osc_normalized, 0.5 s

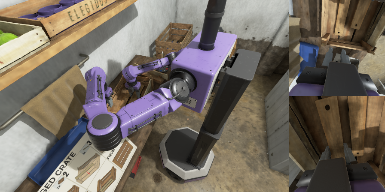R 416 132 890, 0 -1 -100, 96 28 -1, 43. L 429 342 1012, 0 0 -100, -95 -31 0, 28. Base. Camera -93 597 1628, 45 -50 -74, -80 -59 -10

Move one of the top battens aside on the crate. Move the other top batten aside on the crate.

[0.000, -0.002, -0.095, 0.000, 0.000, 0.000, 0.29, 0.000, 0.000, 0.000, 0.000, 0.000, 0.000, 0.40, 0.000, 0.000, 0.000]
